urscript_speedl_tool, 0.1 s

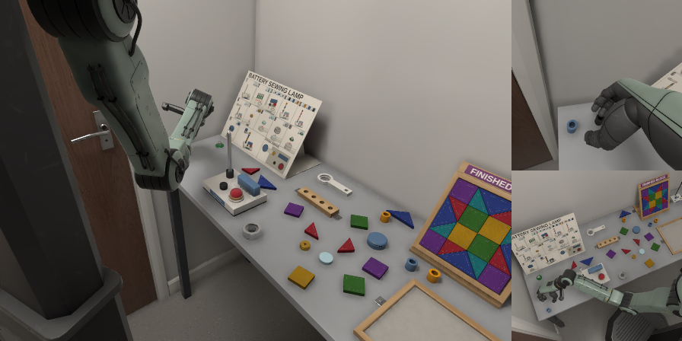R -269 622 1143, -35 94 -1, -1 0 100, 44, tips 20 24 149, 31 88 150, 8 88 150, -14 48 80. Base. Camera 704, 1 54 84, 100 -2 0

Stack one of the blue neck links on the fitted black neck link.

speedl(in_tool([0.083, -0.017, 0.117, 0.06, 0.02, -0.19]), a=5)
rq_move(157)
set_thumb([0.000, 0.000, 0.000])
set_index([0.000, 0.000, 0.000])
set_middle([0.000, 0.000, 0.000])
set_ring([0.000, 0.000, 0.000])
set_base([0.000, 0.000, 0.00])
